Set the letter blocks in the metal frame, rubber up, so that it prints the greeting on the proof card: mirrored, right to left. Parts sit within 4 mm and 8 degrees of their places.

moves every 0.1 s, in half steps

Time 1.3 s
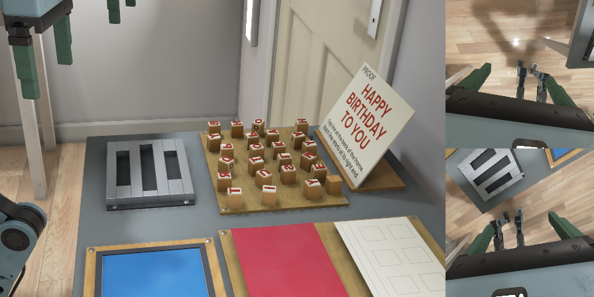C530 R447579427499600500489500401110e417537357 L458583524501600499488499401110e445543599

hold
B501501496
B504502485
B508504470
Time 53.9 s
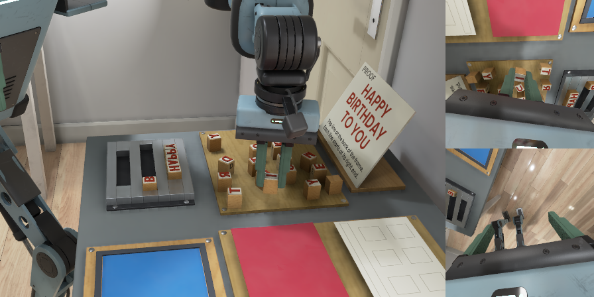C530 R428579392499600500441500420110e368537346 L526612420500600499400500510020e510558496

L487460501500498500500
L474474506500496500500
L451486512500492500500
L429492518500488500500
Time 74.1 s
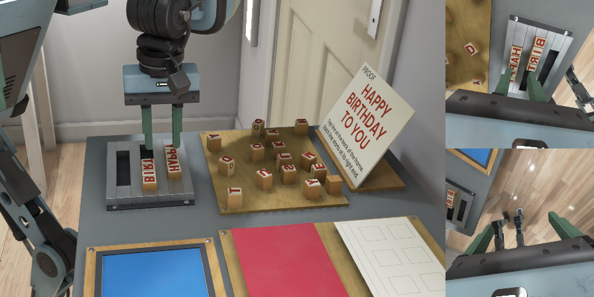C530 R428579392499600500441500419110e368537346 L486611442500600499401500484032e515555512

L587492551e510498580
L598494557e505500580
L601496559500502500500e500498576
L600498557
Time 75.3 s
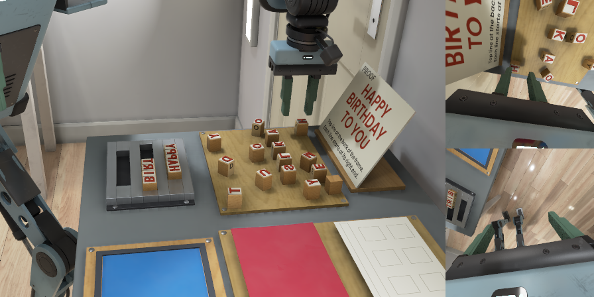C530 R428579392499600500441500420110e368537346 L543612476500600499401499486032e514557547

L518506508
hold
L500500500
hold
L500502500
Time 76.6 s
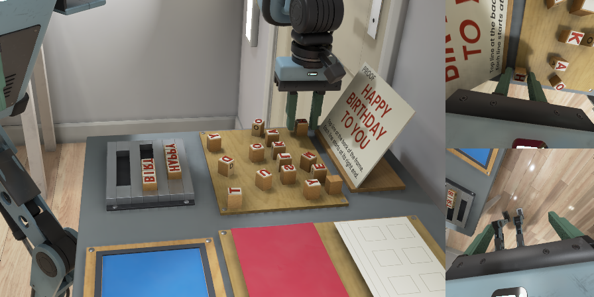C530 R428579392499600500441500420110e368537346 L546619475500600499401500489032e514560546

L500500500
L500498500500500500468
hold
L500500500
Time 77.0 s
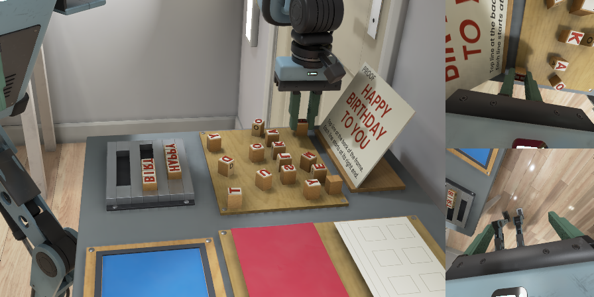C530 R428579392499600500441500420110e368537346 L546619475500600499401500489020e514560546

hold
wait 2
L500486500
L500470500
L499456498
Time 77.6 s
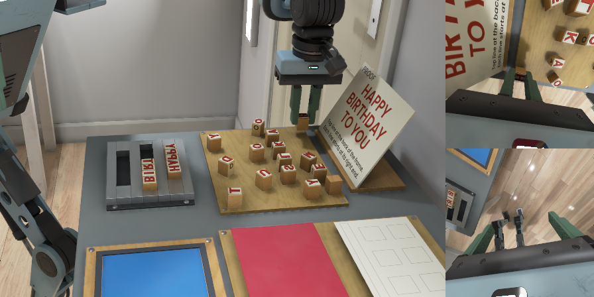C530 R428579392499600500441500420110e368537346 L546615475500600499401500489020e514559546

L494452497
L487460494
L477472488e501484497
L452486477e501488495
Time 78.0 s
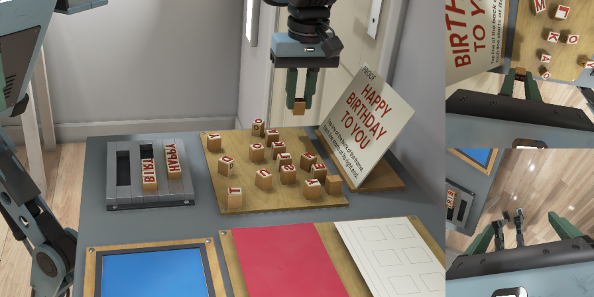C530 R428579392499600500441500420110e368537346 L542608473500600499401500489020e514556546

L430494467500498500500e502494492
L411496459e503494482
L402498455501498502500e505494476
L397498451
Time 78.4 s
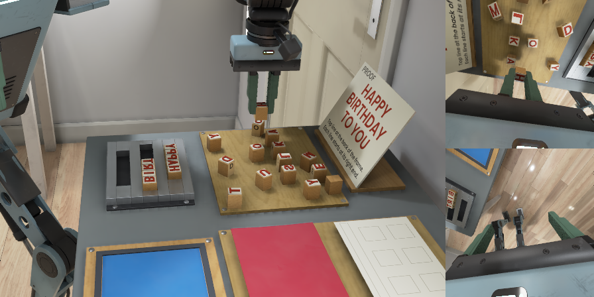C530 R428579392499600500441500420110e368537346 L522607464500600499401500487020e515555543

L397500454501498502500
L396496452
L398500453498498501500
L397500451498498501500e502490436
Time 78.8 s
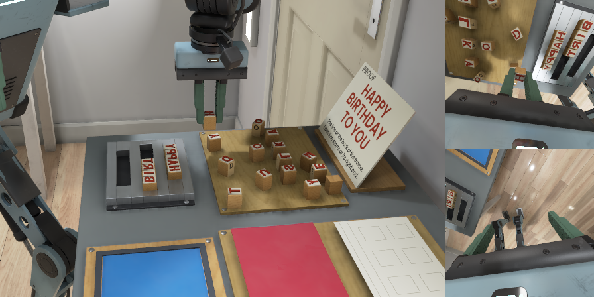C530 R428579392499600500441500420110e368537346 L500607454500600499401500486020e516554532

L398500453500496500500e499488427
L408502457e496494426
L421506463e494496434
L444516475
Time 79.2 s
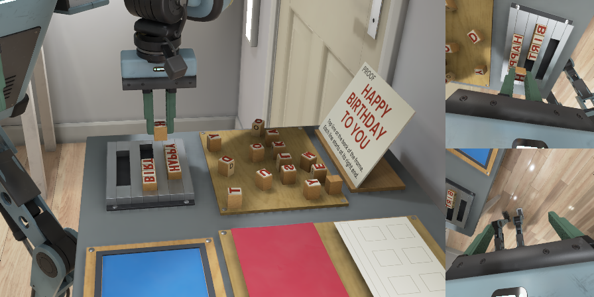C530 R428579392499600500441499420110e368537346 L481608445500600499401500484020e515552516

L466530485
L482538492
L491536496
L497522499
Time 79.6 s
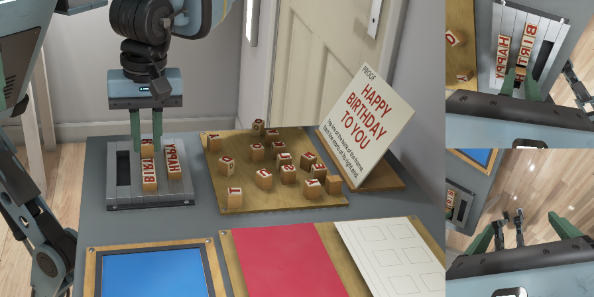C530 R428579392499600500441500419110e368537346 L478615444500600500401500484020e515556512

L500508500
hold
hold
L501502497
L500506496
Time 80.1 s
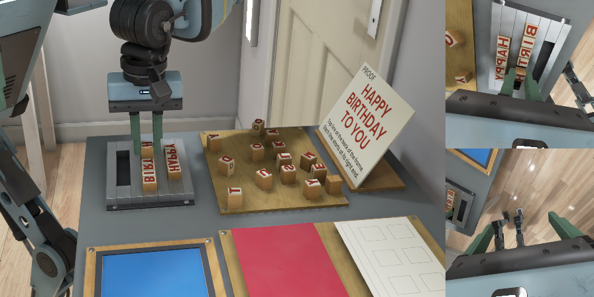C530 R428579392499600500441500420110e368537346 L478616443500600499401500484020e515557512

L500512496
L501514497
L500516496
L501514495
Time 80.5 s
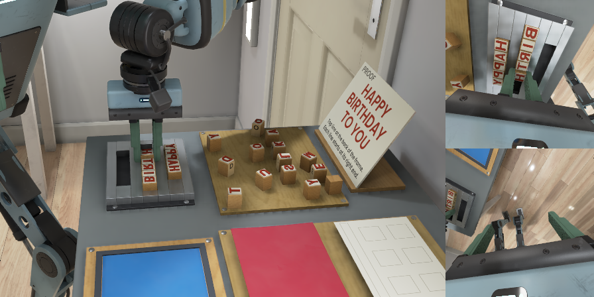C530 R428579392499600500441500420110e368537346 L478619442500600499401500484020e515559511

L502510496
L501508497
L500504500
hold
hold
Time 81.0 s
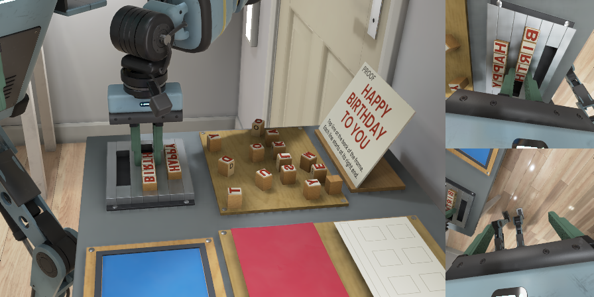C530 R428579392499600500441500420110e368537346 L478620442500600499401500484020e515559510

L500502500500498500512
hold
hold
hold
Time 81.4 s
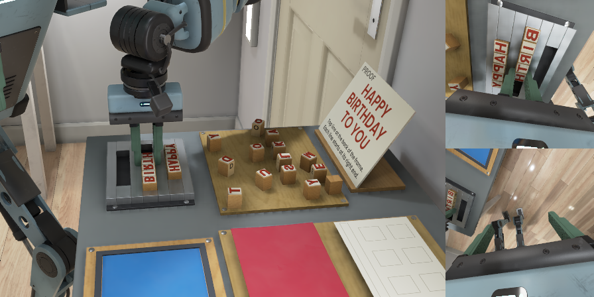C530 R428579392499600500441500420110e368537346 L478620442500600499401500484020e515559510

hold
hold
hold
hold
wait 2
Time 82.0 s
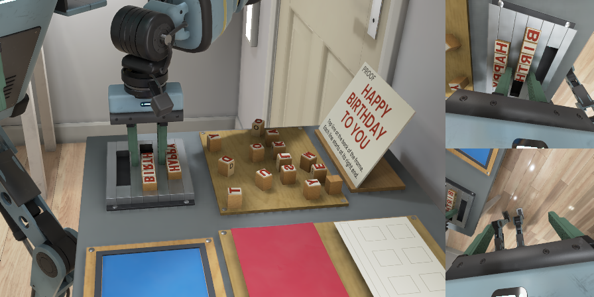C530 R428579392499600500441500420110e368537346 L478620442500600499401500483032e515559510

L497484499
L500466500
L506456499500488500500
L512460497500472500500
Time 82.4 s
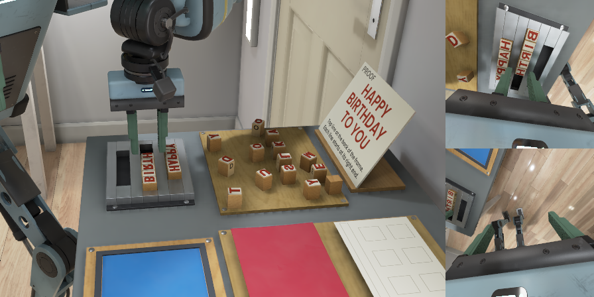C530 R428579392499600500441500420110e368537346 L479613442500600499403500477032e515557511

L524474498500452500500e501480509
L535486496500432500500e502482515
L541492495500416500500
L545494494500406500500
